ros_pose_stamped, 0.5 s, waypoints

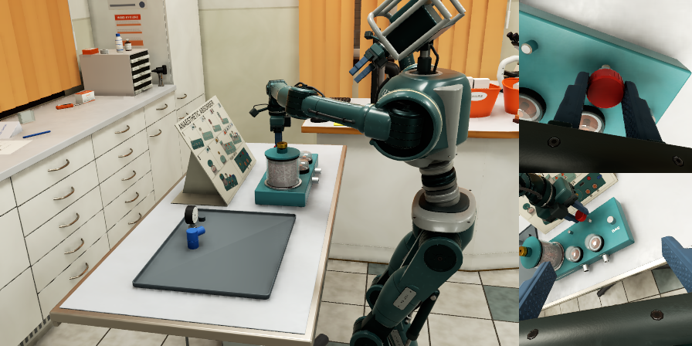R 287 -315 333, 67 32 -67, 4 -92 -39, 110. L 511 -113 107, -1 0 -100, 28 -96 -1, 35. Base. Camera -91 1487 659, 37 -86 -35, -92 -38 -4
right_pose: {position: {x: 0.2865, y: -0.3151, z: 0.3327}, orientation: {x: -0.914, y: 0.053, z: -0.354, w: 0.194}}
right_gripper: {position: 0.1100}
left_pose: {position: {x: 0.5114, y: -0.1127, z: 0.1069}, orientation: {x: -0.990, y: -0.139, z: 0.004, w: 0.003}}
left_gripper: {position: 0.0346}
base: {forward: 0.0000, left: 0.0000, turn_left: 0.000}

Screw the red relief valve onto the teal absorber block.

right_pose: {position: {x: 0.2866, y: -0.3151, z: 0.3327}, orientation: {x: -0.914, y: 0.050, z: -0.353, w: 0.194}}
left_pose: {position: {x: 0.5114, y: -0.1126, z: 0.0884}, orientation: {x: -0.990, y: -0.139, z: 0.003, w: 0.002}}
left_gripper: {position: 0.0000}
base: {forward: -0.0006, left: 0.0001, turn_left: 0.001}
